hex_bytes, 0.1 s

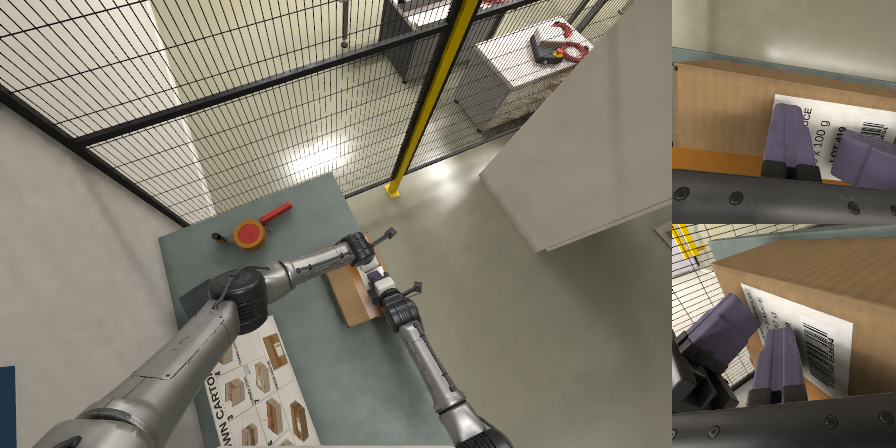R 121 883 167, -30 64 71, 24 77 -59, 0. L 111 880 228, 31 94 13, 39 0 -92, 0. Base. Head 0 69. Camera 1863, 0 93 36, 100 0 0

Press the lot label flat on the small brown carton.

8078357C2800800800FEC800800800800800800FF8800800800800800
